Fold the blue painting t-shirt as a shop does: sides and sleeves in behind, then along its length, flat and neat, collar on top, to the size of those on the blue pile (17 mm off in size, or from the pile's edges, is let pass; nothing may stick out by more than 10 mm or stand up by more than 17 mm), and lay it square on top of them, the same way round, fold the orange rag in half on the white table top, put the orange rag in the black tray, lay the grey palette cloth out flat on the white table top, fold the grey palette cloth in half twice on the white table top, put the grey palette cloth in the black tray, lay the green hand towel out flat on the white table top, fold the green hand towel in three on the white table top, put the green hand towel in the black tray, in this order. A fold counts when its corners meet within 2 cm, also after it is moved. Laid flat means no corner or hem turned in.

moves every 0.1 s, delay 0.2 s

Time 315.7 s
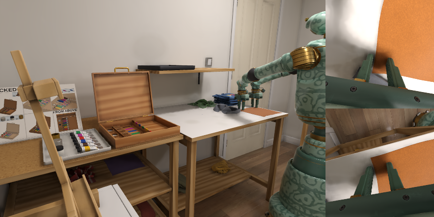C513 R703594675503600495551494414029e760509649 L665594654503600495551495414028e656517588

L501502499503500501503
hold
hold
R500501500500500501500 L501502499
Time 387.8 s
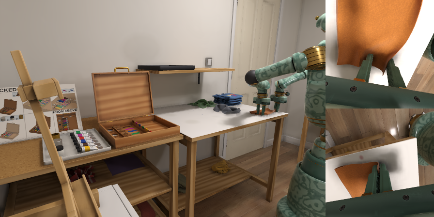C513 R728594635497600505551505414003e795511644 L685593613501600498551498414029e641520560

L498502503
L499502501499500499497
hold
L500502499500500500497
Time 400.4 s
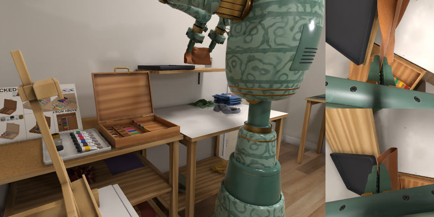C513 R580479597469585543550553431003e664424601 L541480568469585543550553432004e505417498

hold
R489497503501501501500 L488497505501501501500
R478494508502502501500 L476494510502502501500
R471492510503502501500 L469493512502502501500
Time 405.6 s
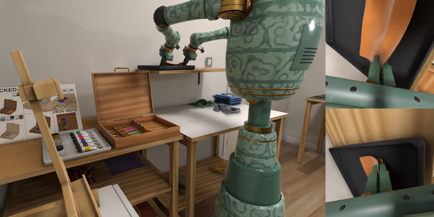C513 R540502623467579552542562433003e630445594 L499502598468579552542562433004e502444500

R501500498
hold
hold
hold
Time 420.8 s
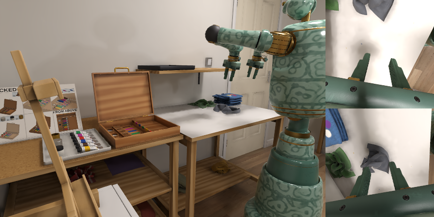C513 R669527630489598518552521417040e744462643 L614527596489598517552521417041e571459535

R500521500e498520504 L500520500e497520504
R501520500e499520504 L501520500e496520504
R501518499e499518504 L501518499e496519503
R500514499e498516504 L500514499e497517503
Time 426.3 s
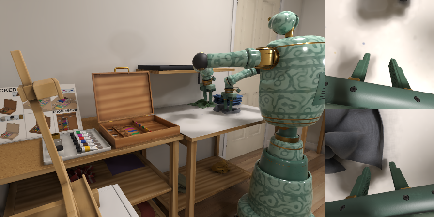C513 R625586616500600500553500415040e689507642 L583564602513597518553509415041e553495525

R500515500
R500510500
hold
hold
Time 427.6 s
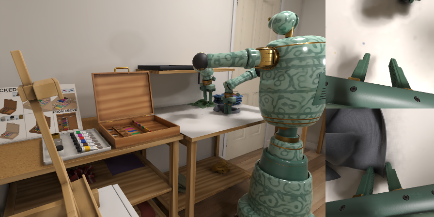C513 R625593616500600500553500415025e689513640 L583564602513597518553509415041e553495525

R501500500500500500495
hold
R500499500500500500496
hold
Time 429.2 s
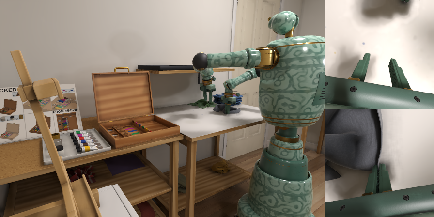C513 R625593616500600500553500415002e689513640 L583564602513597518553509415041e553495525

R504495499500500504500 L505507505
R507489497500499507500 L510514510499500501500
R509487497500499509500 L513517512498500501500
R509487497500500509500 L512517512
R509486496500500509500 L511517511499500501500
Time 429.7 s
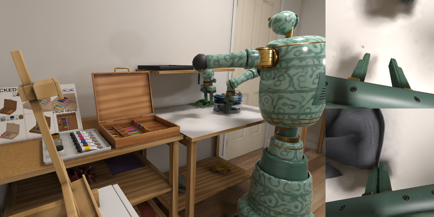C513 R627590616493600500553504415002e692512643 L586568605513598517553508415041e554496529

R509486496500499509500 L512516511499500502500
R511491499500499509500 L513514514498500502500
R512496501500499509500 L513511516498500502500
R513498502501498508500 L513508517499500502500
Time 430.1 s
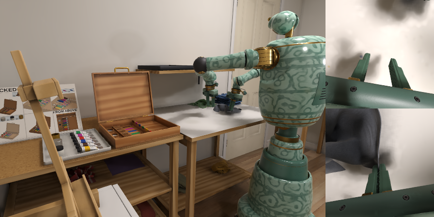C513 R630584614479598500553511416002e701510649 L591576610511598515553507415041e556500538

R514498502502498508500 L514508517499500502500
R514497501501499509500 L514509517499500502500e513501527
R514498501501499509500 L514509517498500503500e514501526
R514498502501498509500 L513508517
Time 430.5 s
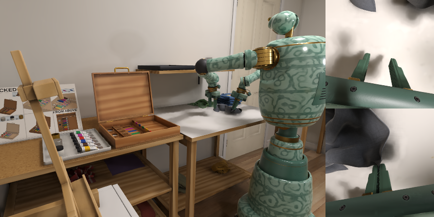C513 R636583615467594501552519417002e712511652 L596580618508599512553506415041e561503548

R514498502501498508500 L513508517499499502500
R513497501501499508500 L513508517499499502500
R512497501502499508500 L513507516498500503500
R508498501501499505500 L508505510
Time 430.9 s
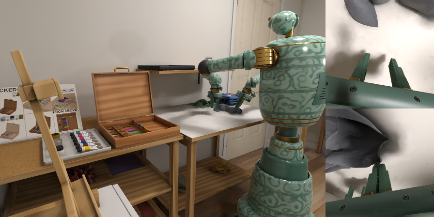C513 R642582616455589501551527418002e724514654 L602584625505599509553505415041e567504559

R503499500 L503501503
R500500499
hold
hold
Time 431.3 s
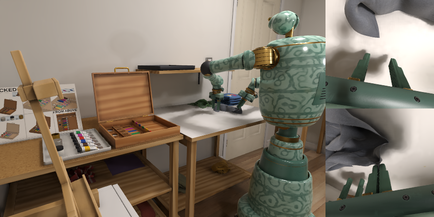C513 R644582617450586501550530419002e731516654 L605586629503600508553505415041e572506565

hold
L505501507499499501497
L509502514498498501500
R501500500500500501500 L512502517497497502500
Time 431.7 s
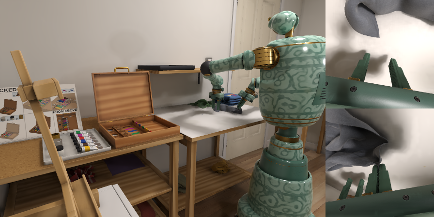C513 R645582616450586501550530419002e731516654 L605586629503600508553505415041e571506565

L511502517497497502500
L511502517497497502496
L510503515498497502500
L507505510
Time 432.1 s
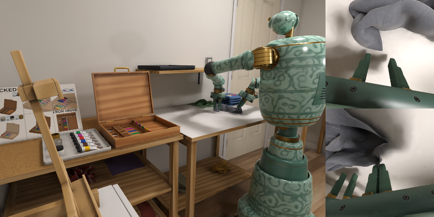C513 R645582616449586501550531419002e732517654 L610587636500600503556502417035e579507572

R500499500 L503508504
L501509501
L501510500500500500500
L501510501
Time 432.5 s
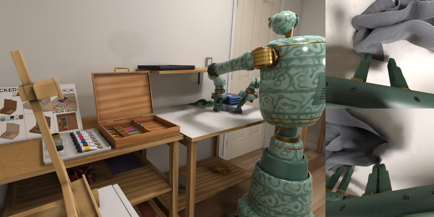C513 R645582616449586501550531419002e732516654 L612590640499600501558502419036e586509577

L501509501
L501505500
hold
hold
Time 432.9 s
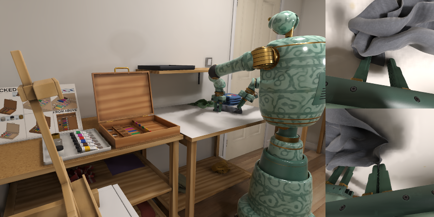C513 R645582616449586501550531419002e732516654 L612594641499600501558502419036e587512578

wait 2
L500502500499500499497
L499502501
L500502501499500499497
L499502502
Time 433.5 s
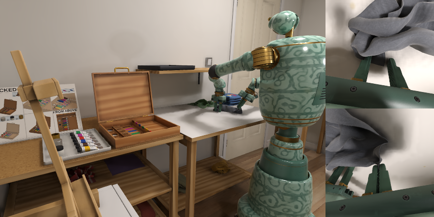C513 R645582616449586501550531419002e732516654 L612594641499600501558502419033e588512578

L499502501499500499497
L499502502
L499502501498500499497
L499502502
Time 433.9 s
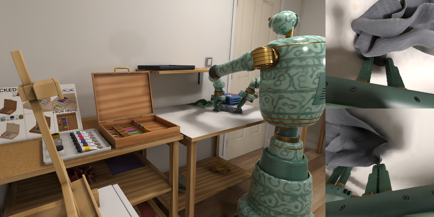C513 R645582616449586501550531419002e732516654 L612593641500600501558501419026e588512578

L499502502499500499497
L499502502
L499502502499500499497
L498502502
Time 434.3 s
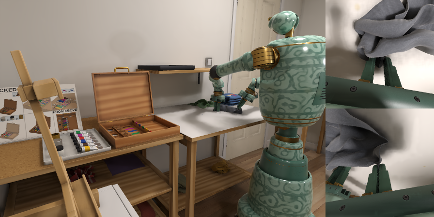C513 R645582616449586501550531419002e732516654 L611593642501600499558499419018e589513579

L499502502499500500497
L498502502499500500500
L499502501499500499497
hold
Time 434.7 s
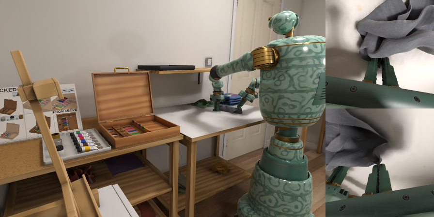C513 R645582616449586501550531419002e732516654 L611593643502600498558497419010e591513579

L500502500500501500497
hold
L501502499500500500500
R500499501500500500504
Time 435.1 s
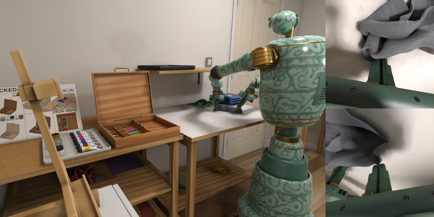C513 R645582616449586501550531419002e732516654 L610593643502600497558496419003e591513580

R503496508501500501500 L500499497502501501500
R506493515501499503500 L500497493503502503504
R508492518501499504500 L500494491504502503500
R508492518502499503500 L500493491505502503500
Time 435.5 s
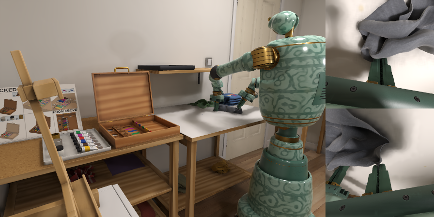C513 R645581618449586502550531419002e733516654 L610593643501600499558498418003e590513579

R508491518502499503500 L499493491505501503500e486489493
R508491519501499503500 L499493492504501503500e488489494
R508492519501500504500 L500493492504502503500e490491494
R508492519501500504500 L500493492504502503500e490492493
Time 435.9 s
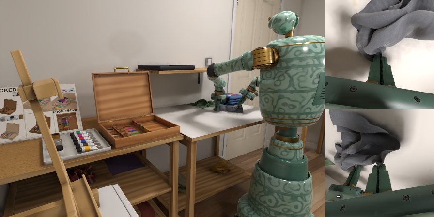C513 R648578626444583502550536421002e742512655 L610591640496600506556507417003e584509576

R508491518502499503500 L500493492504502503500
R507492517502499503500 L500494492504502502500
R504495511 L500496495503501502500
hold
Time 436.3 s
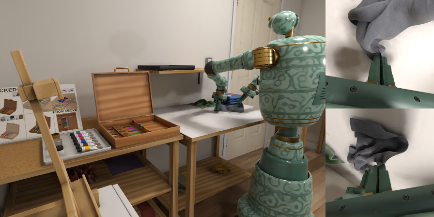C513 R652574634440580503548539422002e750508655 L610588636492599512553514416003e579506573

hold
hold
hold
hold
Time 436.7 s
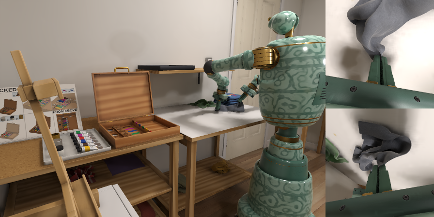C513 R652573637439579504548541422002e752507654 L610587635491598514552517416003e578505572

R500500499
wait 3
B496500500
B485500500
R501499498 B471500500
L502497497501500500500 B457500500
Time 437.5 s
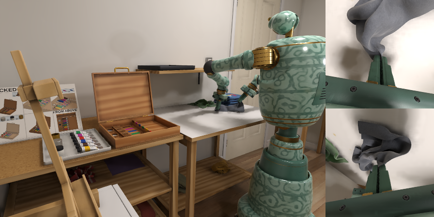C513 R653573636439579504548541422002e753507654 L610587635491599514552517416003e578505571

B447500500
B442500500
B442500500
B449500500
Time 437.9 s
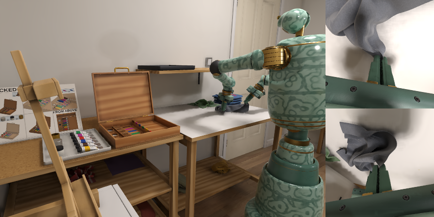C513 R661573622439579504548541422002e761507640 L619587621491599515552517416003e587505557

B458500500
B471500500
B487500500
hold
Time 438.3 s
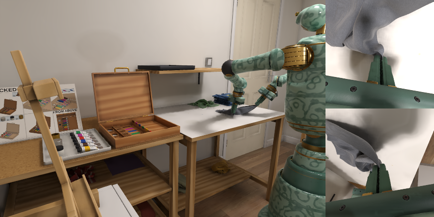C513 R673573603439579504548541422002e773507621 L631587601491598515552518416003e599505538

hold
hold
hold
hold
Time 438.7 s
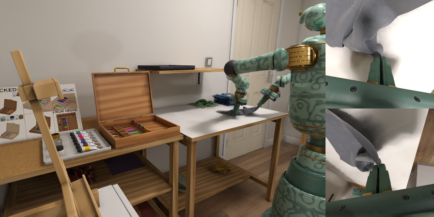C513 R675574601439579504548541422002e775507618 L632587599491599515552517416003e600505535

hold
hold
hold
R498492510501499502500 L499488502503500502500
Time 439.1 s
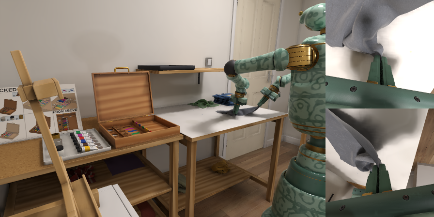C513 R675573600439579504548541422002e775507618 L633587599491598515552517416003e600505535

R496486522501499503500 L497478506507500504500
R495483527501499504500 L496473508508500505500
R495483526502499504500 L496474507508500505500
R495483526502499504500 L496473507508500505500
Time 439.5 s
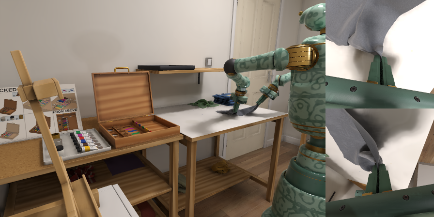C513 R674570605437578504548542423002e776505618 L632582600488597520551523417003e599502535

R495483526502499504500 L496473507508500505500
R495483527502498505500 L496473508508500505500
R496483526502498505500 L496473508508500505500
R497480521502499504500 L497472508507500505500
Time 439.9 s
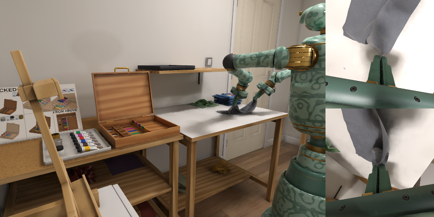C513 R672564616433574504547547425002e777500619 L630571603481593531549536421003e597495534

R497477517502499504500 L498471508506500504500
R498476515502499504500 L498470508505500503500
R498477514502498504500 L497471508505500503500
R498476515502498504500 L497471508505500503500
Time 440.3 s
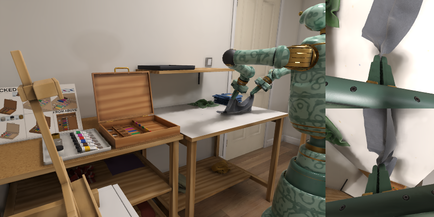C513 R670555626428569504545552427002e779495619 L629559607475588540547547425003e597489533

R498476515502499504500 L497471508505500503500
R498477514502499504500 L498471508505500503500
R497476514502498504500e500492500 L498471508505500503500
R497474511502499503500 L498471506504500503500e503481499
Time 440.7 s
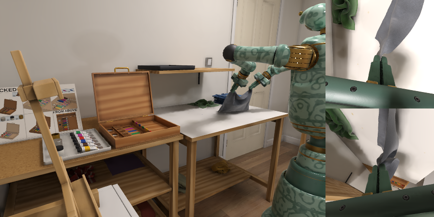C513 R669545632424565504544556430002e780492618 L627547610471584546544555429003e596483533

R497473507503500502500 L498472504503500502500
R498472505503500502500 L499472503503500502500
R498472505503500502500 L499473503503500502500
R497472506502500502500 L498472503503500502500
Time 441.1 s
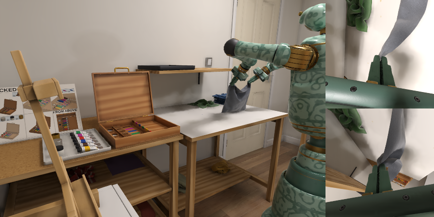C513 R667535637421561505542560432002e781488618 L627535613468580551542560432003e597476532

R497475506502500501500 L498474503502500501500
R498483503 L499483502
hold
hold
